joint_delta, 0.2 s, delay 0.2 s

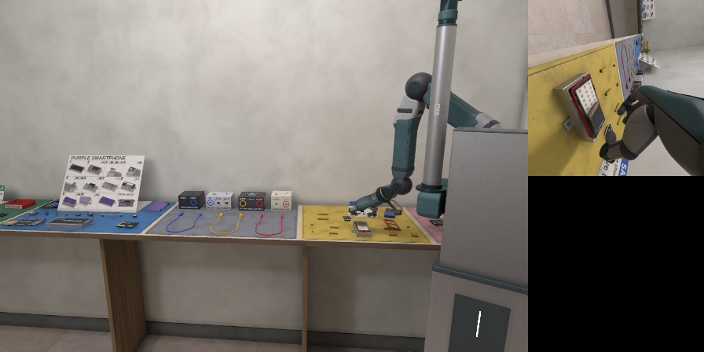R joints -80 46 134 -53 -52, 159 468 913, 54 33 -77, -49 87 3, 23, tips 16 20 107, 16 73 108, 6 44 74. Torso joints 743. Base. Camera -1214 -29 1405, 79 58 -22, 59 -81 -1

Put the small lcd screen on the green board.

R518471488597663499t500500500i500500500m500500500 B500500500
